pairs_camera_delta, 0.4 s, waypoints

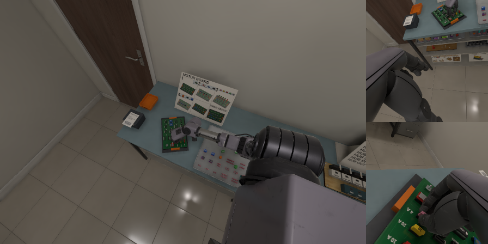R -42 138 953, -5 49 87, -98 15 -14, 0, tips 15 40 123, 21 55 125, 5 52 125, -12 43 56, -28 40 51. L -290 487 373, 18 63 75, 14 74 -66, 96, tips 15 12 123, 26 -105 124, 5 -106 125, -16 -106 122, -40 -102 103. Base. Head -64 60. Camera 936, 0 -50 -87

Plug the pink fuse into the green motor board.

R: position x=+0 y=-2 z=-3 rotation rx=+0.0 ry=+0.2 rz=+0.5 thumb thumb_x=+4 thumb_y=+30 thumb_z=-16 index index_x=-1 index_y=-15 index_z=-7 middle middle_x=+0 middle_y=-16 middle_z=-9 ring ring_x=+0 ring_y=-1 ring_z=+1 little little_x=+0 little_y=+0 little_z=+1 | L: position x=+0 y=+0 z=+0 thumb thumb_x=+0 thumb_y=+0 thumb_z=+0 | base forward=+0 left=+0 turn_left=+0.0
